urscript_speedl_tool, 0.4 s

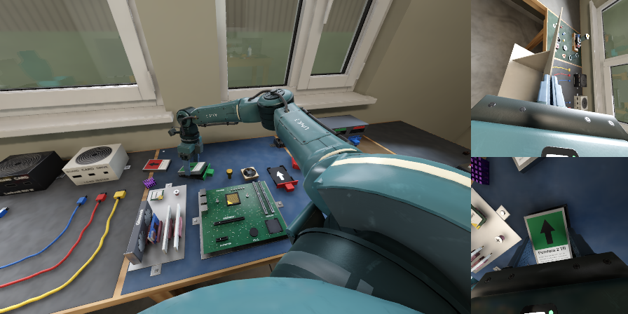R -178 431 484, -8 99 -12, 21 13 97, 69. L -550 26 -289, -68 65 35, -2 -50 87, 2. Base. Head -42 38. Camera 463, 0 62 79, 100 0 0

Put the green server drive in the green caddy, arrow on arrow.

speedl(in_tool([0.006, 0.003, 0.011, 0.01, 0.28, -0.05]), a=5) # right
rq_move(116) # right
speedl(in_tool([0.000, 0.000, 0.000, 0.00, 0.00, 0.00]), a=5) # left
rq_move(254) # left
set_base([0.000, 0.000, 0.000])
set_head([0.00, 0.00])
